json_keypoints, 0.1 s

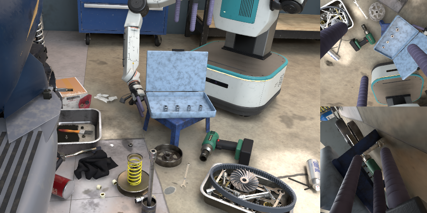R 580 -206 56, 45 79 -41, 13 -51 -85, 39. L 729 85 589, 0 0 -100, 0 -100 0, 116. Camera 1700 626 862, -73 -48 -48, -59 81 7
{"right": {"points": [525.7, -301.3, 104.9, 576.3, -191.3, 80.5, 583.8, -221.5, 30.7]}, "left": {"points": [729.4, 84.4, 709.1, 729.2, 16.6, 589.0, 729.2, 152.6, 589.2]}}

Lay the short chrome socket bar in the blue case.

{"right": {"points": [525.6, -299.7, 104.7, 576.6, -189.6, 81.1, 584.1, -219.9, 30.7]}, "left": {"points": [729.1, 84.4, 709.0, 729.1, 16.5, 589.0, 729.0, 152.5, 589.1]}}
